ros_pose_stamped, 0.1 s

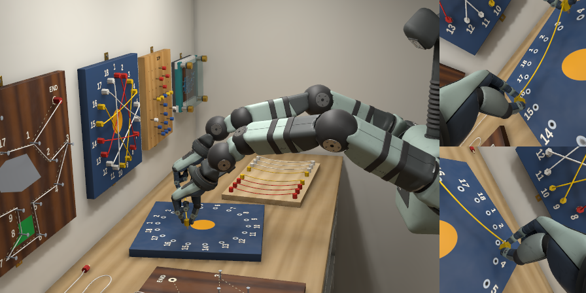R 716 -87 912, 0 -1 -100, 98 18 0, 2, tips 12 29 104, 13 49 105, 5 38 53, -8 36 47. L 679 112 907, 0 -1 -100, -98 18 0, 2, tips 12 -29 104, 13 -49 105, 5 -38 53, -9 -36 47. Base. Camera 459 1458 1482, 10 -96 -27, -100 -10 -1
right_pose: {position: {x: 0.7161, y: -0.0873, z: 0.9118}, orientation: {x: 0.640, y: 0.769, z: 0.000, w: 0.004}}
right_gripper: {position: 0.0020}
right_thumb: {thumb_x: 0.0122, thumb_y: 0.0290, thumb_z: 0.1043}
right_index: {index_x: 0.0132, index_y: 0.0492, index_z: 0.1054}
right_middle: {middle_x: 0.0051, middle_y: 0.0380, middle_z: 0.0525}
right_ring: {ring_x: -0.0083, ring_y: 0.0356, ring_z: 0.0473}
left_pose: {position: {x: 0.6793, y: 0.1121, z: 0.9072}, orientation: {x: 0.642, y: -0.767, z: 0.006, w: 0.004}}
left_gripper: {position: 0.0021}
left_thumb: {thumb_x: 0.0123, thumb_y: -0.0286, thumb_z: 0.1043}
left_index: {index_x: 0.0133, index_y: -0.0488, index_z: 0.1052}
left_middle: {middle_x: 0.0054, middle_y: -0.0379, middle_z: 0.0529}
left_ring: {ring_x: -0.0085, ring_y: -0.0358, ring_z: 0.0466}
base: {forward: 0.0000, left: 0.0000, turn_left: 0.000}

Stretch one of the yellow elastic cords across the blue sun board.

right_pose: {position: {x: 0.7154, y: -0.0915, z: 0.9121}, orientation: {x: 0.640, y: 0.769, z: 0.001, w: 0.002}}
right_gripper: {position: 0.0000}
right_thumb: {thumb_x: 0.0136, thumb_y: 0.0420, thumb_z: 0.1001}
right_index: {index_x: 0.0151, index_y: 0.0365, index_z: 0.1006}
right_middle: {middle_x: 0.0051, middle_y: 0.0380, middle_z: 0.0524}
right_ring: {ring_x: -0.0083, ring_y: 0.0352, ring_z: 0.0472}
left_pose: {position: {x: 0.6786, y: 0.1079, z: 0.9082}, orientation: {x: 0.642, y: -0.767, z: 0.004, w: 0.002}}
left_gripper: {position: 0.0000}
left_thumb: {thumb_x: 0.0136, thumb_y: -0.0424, thumb_z: 0.0995}
left_index: {index_x: 0.0154, index_y: -0.0363, index_z: 0.1003}
left_middle: {middle_x: 0.0054, middle_y: -0.0379, middle_z: 0.0528}
left_ring: {ring_x: -0.0085, ring_y: -0.0354, ring_z: 0.0469}
base: {forward: -0.0003, left: -0.0017, turn_left: -0.001}
